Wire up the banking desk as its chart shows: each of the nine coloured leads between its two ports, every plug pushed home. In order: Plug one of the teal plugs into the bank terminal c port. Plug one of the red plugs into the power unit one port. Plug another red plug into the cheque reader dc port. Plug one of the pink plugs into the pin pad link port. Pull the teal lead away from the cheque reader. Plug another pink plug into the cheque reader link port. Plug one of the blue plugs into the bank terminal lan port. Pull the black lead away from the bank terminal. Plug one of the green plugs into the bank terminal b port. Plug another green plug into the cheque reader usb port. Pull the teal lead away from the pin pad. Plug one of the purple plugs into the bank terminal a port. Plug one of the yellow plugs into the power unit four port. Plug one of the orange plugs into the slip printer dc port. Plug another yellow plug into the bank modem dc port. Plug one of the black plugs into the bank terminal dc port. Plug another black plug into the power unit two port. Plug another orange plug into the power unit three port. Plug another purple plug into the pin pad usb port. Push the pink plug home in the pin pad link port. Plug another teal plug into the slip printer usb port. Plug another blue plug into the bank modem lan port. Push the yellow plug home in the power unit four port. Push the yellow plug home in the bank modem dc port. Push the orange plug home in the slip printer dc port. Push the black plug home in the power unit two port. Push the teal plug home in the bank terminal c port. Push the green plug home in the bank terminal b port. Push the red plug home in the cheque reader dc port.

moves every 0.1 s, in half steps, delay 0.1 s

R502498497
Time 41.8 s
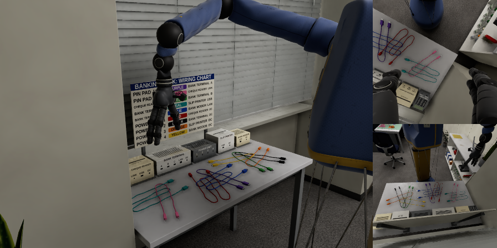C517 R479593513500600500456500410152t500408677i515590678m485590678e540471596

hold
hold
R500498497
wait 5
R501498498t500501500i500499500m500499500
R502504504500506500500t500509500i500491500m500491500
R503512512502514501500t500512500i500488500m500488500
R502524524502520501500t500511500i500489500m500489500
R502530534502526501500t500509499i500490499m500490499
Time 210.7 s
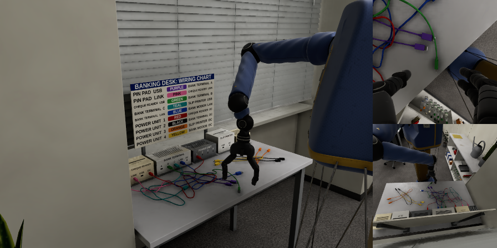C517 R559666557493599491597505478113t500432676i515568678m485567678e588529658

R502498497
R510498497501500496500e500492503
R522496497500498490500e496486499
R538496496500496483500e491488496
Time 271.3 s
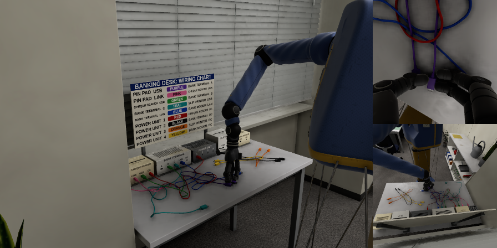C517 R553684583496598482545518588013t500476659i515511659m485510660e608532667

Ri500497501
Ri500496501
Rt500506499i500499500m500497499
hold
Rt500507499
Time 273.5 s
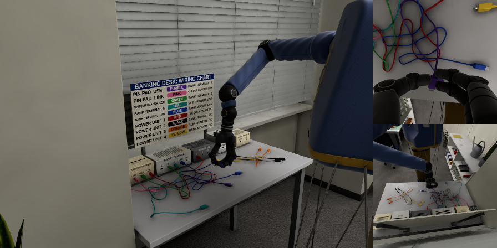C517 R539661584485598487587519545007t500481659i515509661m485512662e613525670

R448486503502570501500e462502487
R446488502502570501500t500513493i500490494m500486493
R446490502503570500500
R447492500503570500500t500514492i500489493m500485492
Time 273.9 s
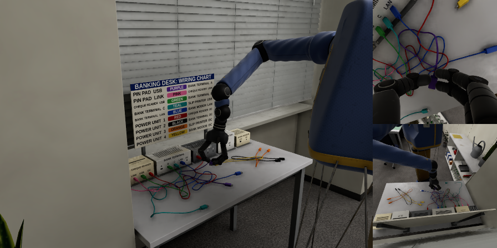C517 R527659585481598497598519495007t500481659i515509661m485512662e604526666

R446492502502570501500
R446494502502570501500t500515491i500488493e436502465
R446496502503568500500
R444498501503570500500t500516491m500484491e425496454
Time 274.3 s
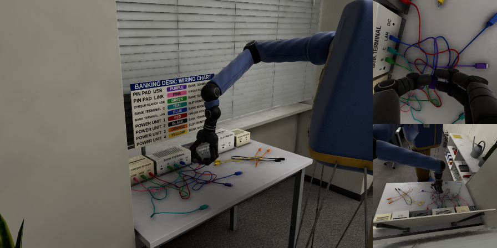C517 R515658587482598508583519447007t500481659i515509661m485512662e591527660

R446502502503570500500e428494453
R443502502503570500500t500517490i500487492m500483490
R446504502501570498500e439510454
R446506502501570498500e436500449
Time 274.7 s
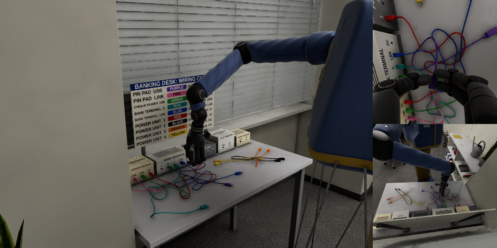C517 R503659588490598516546519413007t500481659i515509661m485512662e576527650

R445506504503568500500e430478443
R443508502503570500500e434492441
R445512504501570498500e445516446
R448518503501568498500e448508446
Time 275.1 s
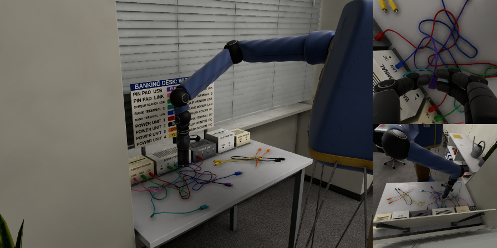C517 R491661589500598519496519402007t500481659i515509661m485512662e562525639

R446520505500568500500e449514444
R446520505500566500500e460532453
R454528505500560500500e467544458
R458532509500546500500e470526457
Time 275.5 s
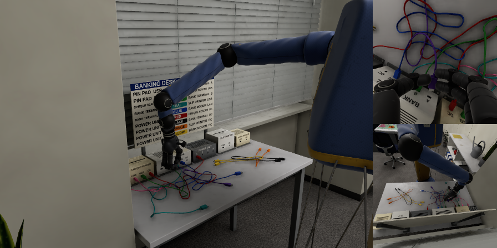C517 R480667591511598516450520416007t500481659i515509661m485512662e552528628

R461526518502532501500e473510460
R467528520502518501500e480518467
R475528524
R479518522500502503500
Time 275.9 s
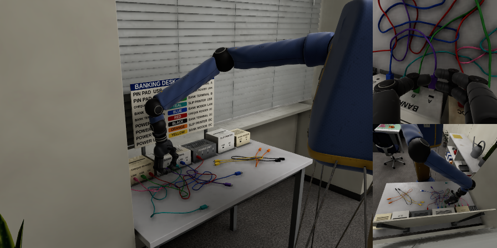C517 R472674595515598514433520429007t500481659i515509661m485512662e546533620

R486512515
R495506506
hold
hold
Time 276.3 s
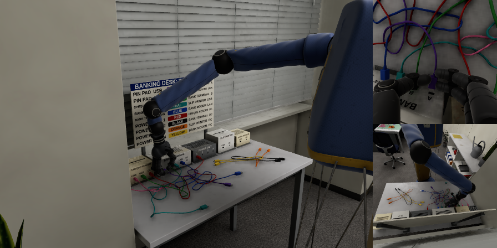C517 R469676598514598514433520429007t500481659i515509661m485512662e545536618

hold
hold
hold
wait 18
R507498490
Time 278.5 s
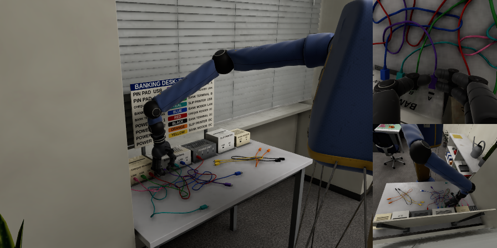C517 R469676598514598514433519429007t500481659i515509661m485512662e546536618

R513496482
R514486481
R514476485500498500500
R514470488500492500500
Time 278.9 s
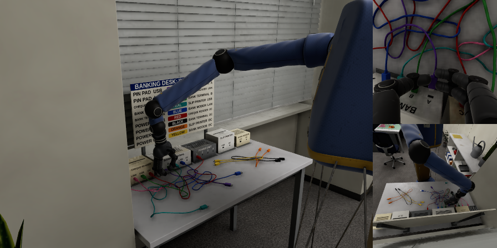C517 R471675595513598514433519429007t500481659i515509661m485512662e546535619

R519470492500484500500
R528478493500468500500
R539490492497452500500e521470528
R550496490496440502500
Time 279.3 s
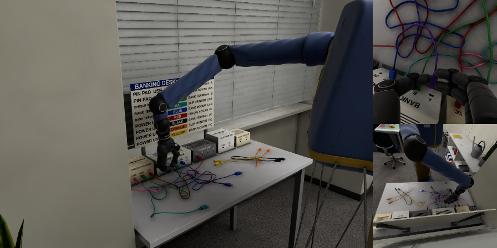C517 R476670594510598516447519418007t500481659i515509661m485512662e549530624

R556496489496434502500
R560498490497430500500
R557498490496430502500e532470537
R556498489494430501500
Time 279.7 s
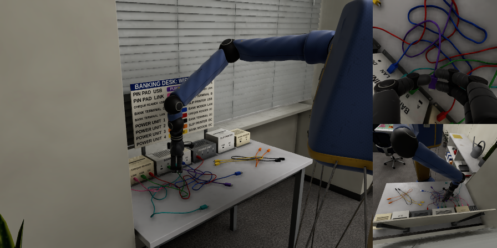C517 R488670592501599516493516402007t500481659i515509661m485512662e556523632

R557498488496430499500e555510554
R557498490496432499500
R558500493496432499500
R554498491496430499500
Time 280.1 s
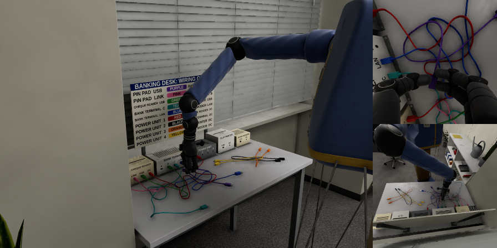C517 R500671590493599512542513410007t500481659i515509661m485512662e566521642

R557498490494430498500
R556498489495430496500e558516546
R557498490497430498500
R556500492497432498500
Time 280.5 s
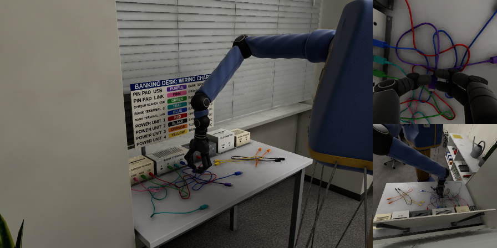C517 R512671588491599504582510444007t500481659i515509661m485512662e576519650

R553496492497430498500
R556500489496430495500
R554498491499430494500e558542536
R554498491499430494500e556548532
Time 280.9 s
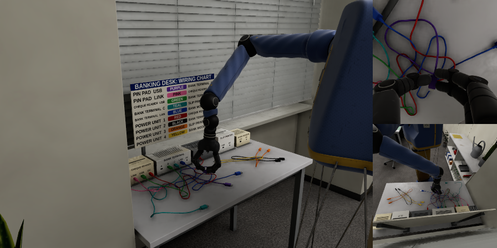C517 R523671587493600498599507492007t500481659i515509661m485512662e583518655

R558500493499430494500e533512520
R553498490500430497500e525504514
R555500486501430496500e529524514
R554498488502430494500e519510512
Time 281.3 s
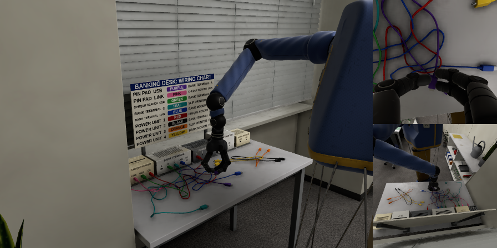C517 R535671585497600495590505543007t500481659i515509661m485512662e592523660

R554500491502432494500e503494502
R550498490502436497500e511504506
R544498491502442497500e518520509
R538502493502452497500e510520503
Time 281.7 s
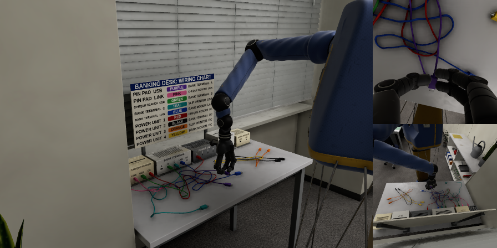C517 R546671584503600496559502581007t500481659i515509661m485512662e594525662

R530508493502464497500
R519516494501476498500
R511522496501486498500
R505522496
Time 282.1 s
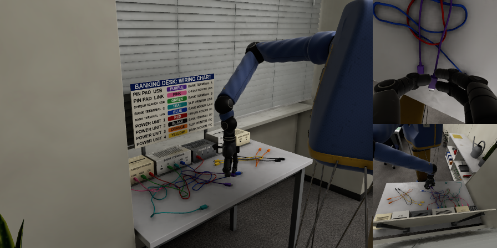C517 R552674583505600498537500593007t500481659i515509661m485512662e595528662

R502522497
R502524497500500500500
R501524498
R500518497
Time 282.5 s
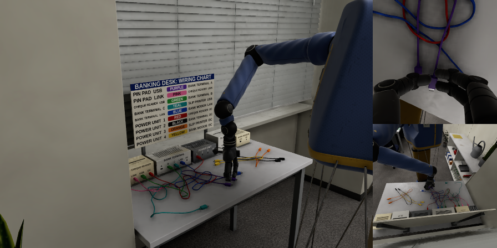C517 R552680583506600498536500593007t500481659i515509661m485512662e594532661

R500512497
R502506497t500512493i500493494m500490493
Rt500502498i500505498m500501496
Rt500495501i500513499m500510498
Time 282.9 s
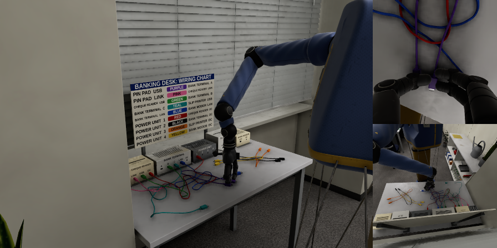C517 R552682583505600498536500593007t500481659i515509661m485513662e594534660

R501500498t500493501i500514500m500511498
Rt500492502i500512501m500510500
Rt500493501i500505500m500504500
Rt500495501i500501500
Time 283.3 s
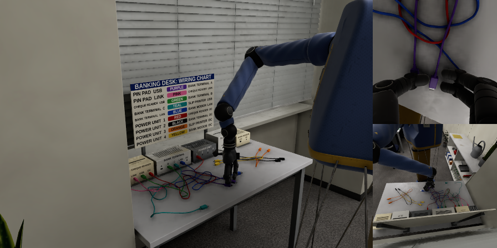C517 R552683583505600498536500593024t500477659i515523660m485523660e594534661

hold
Rt500497501
hold
Rt500498501
hold
R501500496500500500500
R502500497496504502500
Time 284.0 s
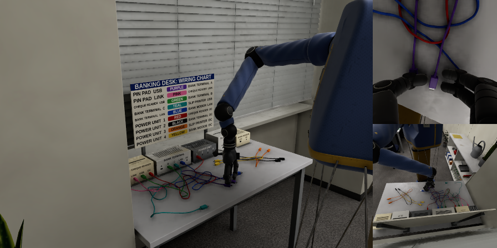C517 R552683583505600498536500593026t500474658i515523660m485523660e594534661

R502500497492508504500t500499502
R504500498485512506500
R504500501481514508500t500501501
R504500501484514508500
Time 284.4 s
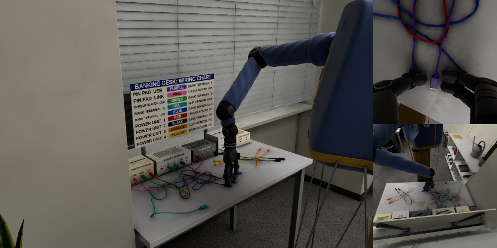C517 R552683582502600491541507591027t500473659i515523660m485523660e601535664

R503500500488510506500t500502499e547504518
R500502497
R500506497
hold
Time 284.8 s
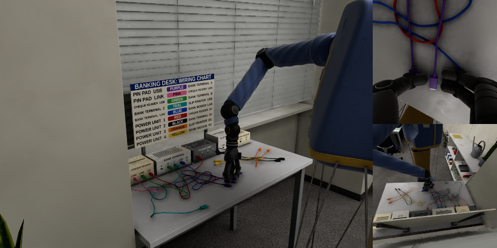C517 R553683583497598483547517587025t500475659i515522659m485523660e610536668

Rt500504500i500498502m500496501
Rt500505500i500497502
Rm500496501
Rt500504500i500497502m500495500
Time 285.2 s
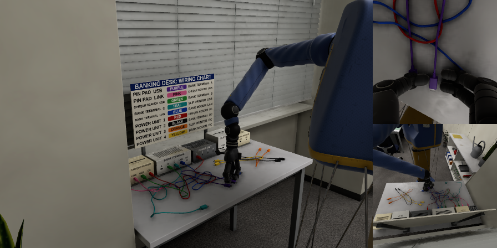C517 R553684583497598483547516587020t500478659i515520659m485521660e611536668

Rt500503500i500497502m500495500
Rt500503500i500497502m500495500
Rt500500499i500497501m500500501
Rt500499499i500497501m500501500
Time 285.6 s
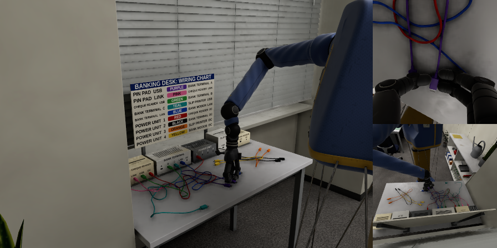C517 R553684583497598483547517587012t500481659i515516659m485516660e611537668

Ri500496501
Rt500499500
Ri500497501
Rt500503499i500500501m500499499
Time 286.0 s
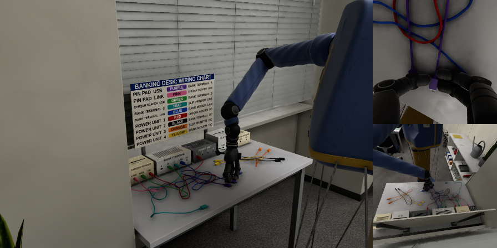C517 R553684583497598483547517587011t500480658i515512659m485516660e611537668

Rt500504498i500499500m500498499
hold
Rt500504499m500498500
hold
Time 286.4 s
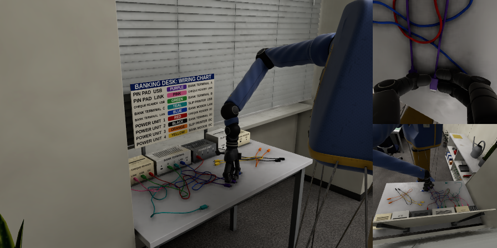C517 R553684583497598483547517587010t500481658i515511659m485516659e611537668

hold
Rm500497499
R502496497
R502488497
R501470498
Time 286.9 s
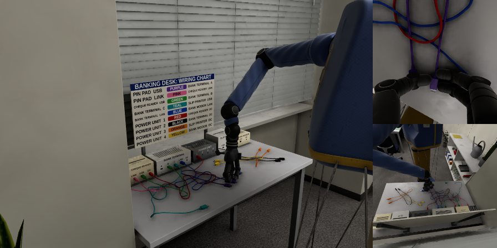C517 R553684583497598482547517587009t500482658i515511659m485516660e611537668

R501448498
R495438496500506500500t500504498i500497499m500496499
R487434498500516500500
R477442500500532500500t500505498e512472507
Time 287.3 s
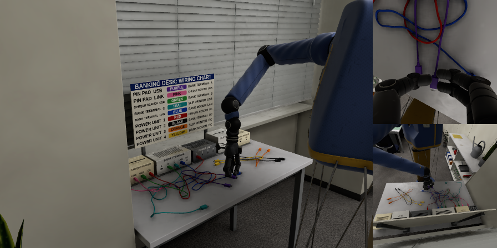C517 R552675583496598482548517586008t500483658i515512660m485515660e613532669

R466454502500548500500t500506497i500496498m500495498e505478504
R455464504500558500500i500495498
R448470503500566500500t500507497i500494497m500493497
R448478503500568500500
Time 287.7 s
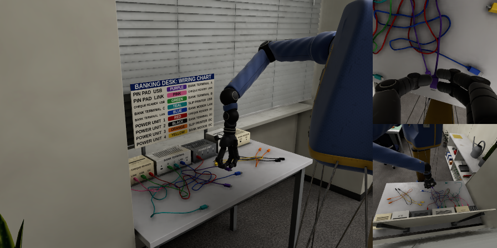C517 R545665584491598484573517566008t500483658i515511660m485515660e614527670

R448482503500570500500t500508496e477504490
R448484503500570500500e470502487
R449486502500570500500t500509495i500493496m500492496e467502488
R449488502500570500500
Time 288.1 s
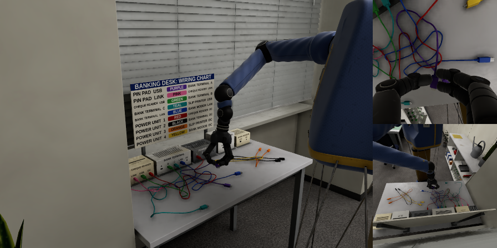C517 R533661585485598490596517521007t500483659i515511660m485515660e608527668

R446490502500570500500
R448492503500568500500t500510494i500492495m500491495
R448494503502568501500e448506473
R448496503503570500500t500511493i500491495m500490495
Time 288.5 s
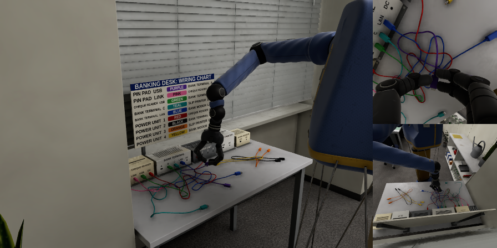C517 R522659586483598498594516471007t500483659i515511660m485515660e599529664

R446496502500570500500
R446498502500570500500
R448500503502570501500t500513492i500490494m500489494
R446502502502570501500e442512461
